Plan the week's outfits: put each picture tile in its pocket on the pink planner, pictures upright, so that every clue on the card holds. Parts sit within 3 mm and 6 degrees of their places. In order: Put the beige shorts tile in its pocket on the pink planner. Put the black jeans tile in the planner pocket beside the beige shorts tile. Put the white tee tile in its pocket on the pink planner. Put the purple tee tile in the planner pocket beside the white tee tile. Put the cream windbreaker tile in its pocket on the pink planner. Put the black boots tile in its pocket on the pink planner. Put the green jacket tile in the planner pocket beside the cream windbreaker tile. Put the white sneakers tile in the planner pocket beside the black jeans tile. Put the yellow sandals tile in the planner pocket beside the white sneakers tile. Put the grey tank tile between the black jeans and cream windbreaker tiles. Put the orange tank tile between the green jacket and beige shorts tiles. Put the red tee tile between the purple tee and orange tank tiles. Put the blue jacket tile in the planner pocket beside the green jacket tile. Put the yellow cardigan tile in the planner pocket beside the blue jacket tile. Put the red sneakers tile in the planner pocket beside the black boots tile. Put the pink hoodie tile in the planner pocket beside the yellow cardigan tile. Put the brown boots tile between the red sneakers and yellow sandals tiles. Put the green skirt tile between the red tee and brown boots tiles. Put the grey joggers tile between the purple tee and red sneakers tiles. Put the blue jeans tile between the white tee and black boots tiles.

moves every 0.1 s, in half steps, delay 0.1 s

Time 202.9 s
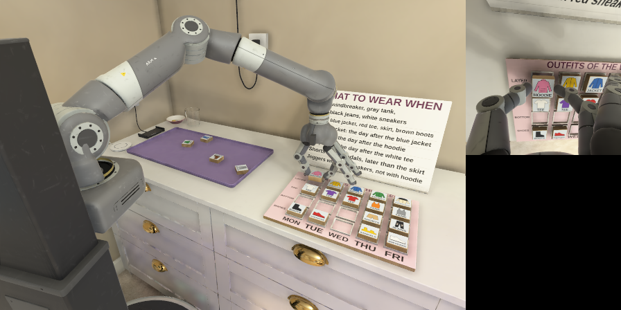C527 R568623450506600497585493447041t500466676i530619662m500531678r470616664e472519457

R498514500
R498516500502500500500
R498512500
R498510498
R500508500
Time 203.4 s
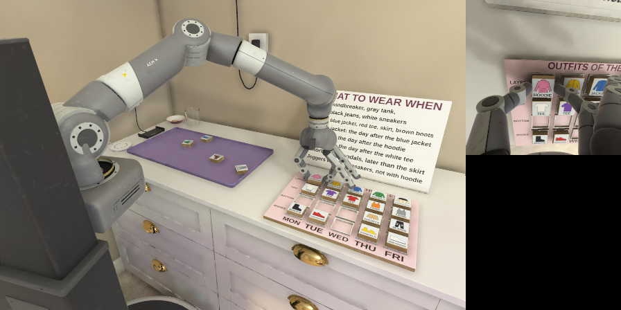C527 R568627450506600498585494447041t500466676i530619662m500531678r470616664e472520457

R500506500
hold
hold
hold
R500498502
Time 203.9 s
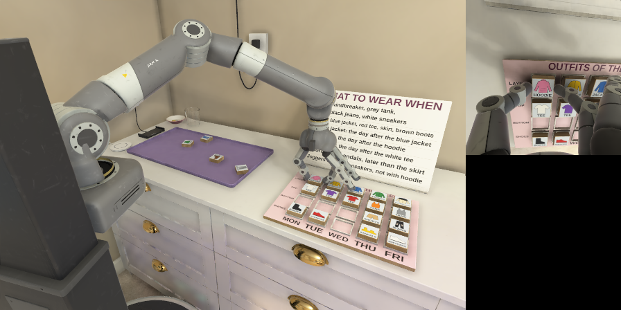C527 R568628450506600498585494447041t500466676i530619662m500531678r470616664e473521457

R502496502
R502496502500502500500
R502498502
R500502502
R500504500
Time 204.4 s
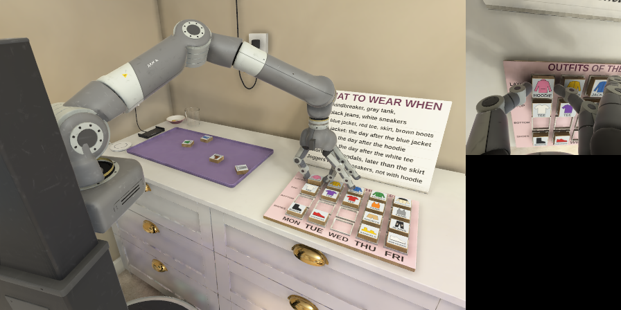C527 R568627451506600498584494446041t500466676i530619662m500531678r470616664e473521457

R500504500
R500502500
hold
hold
R500498500502500498500
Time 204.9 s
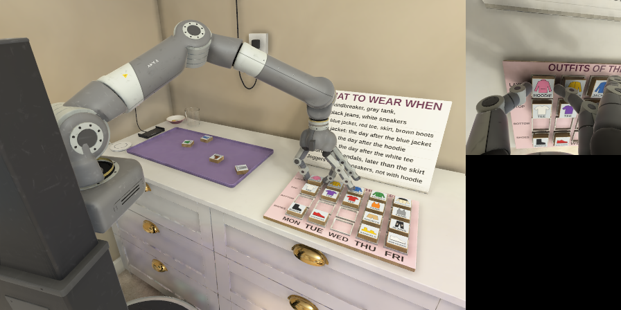C527 R568628451506600498584494446041t500466676i530619662m500531678r470616664e473521457

R500494500507500495500
R498494500508500494500
R498498498507500495500
R500502500
R500504498
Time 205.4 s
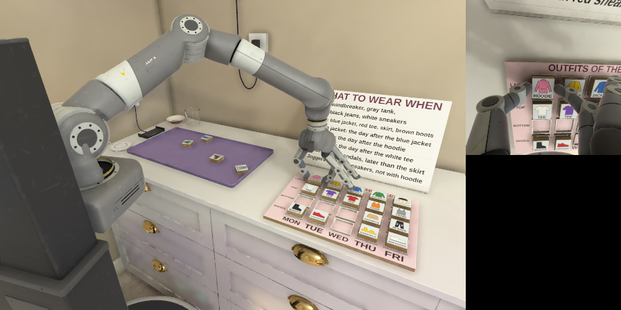C527 R568627451509600503584494446041t500466676i530619662m500531678r470616664e472518456

R500504500
hold
hold
R500502500m500499500r500499501
Rt500501500r500500501
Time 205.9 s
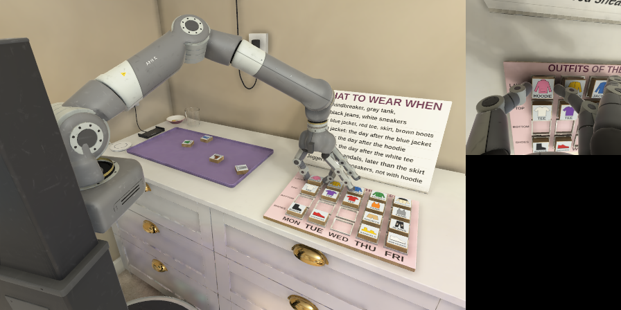C527 R568628451509600503584494446041t500466676i530619662m500531678r470616664e472518456

Rt500499500m500501500r500500499
R500498500t500497500m500502500
R500492500t500496500m500504500
R498486502t500496500m500504500r500497501
R490478506500496500500t500498500i500502498m500503500r500508494
